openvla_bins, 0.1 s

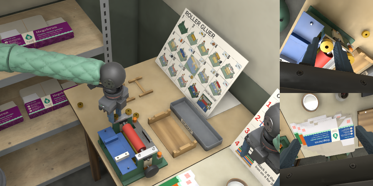R 325 207 911, -1 69 72, 49 64 -60, 110. L -92 86 1242, -1 69 72, 60 -57 56, 30. Base. Camera 1103, 1 -69 -73

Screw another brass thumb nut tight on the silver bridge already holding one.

128 128 128 128 128 128 255 128 128 128 128 128 128 1 128 128 128
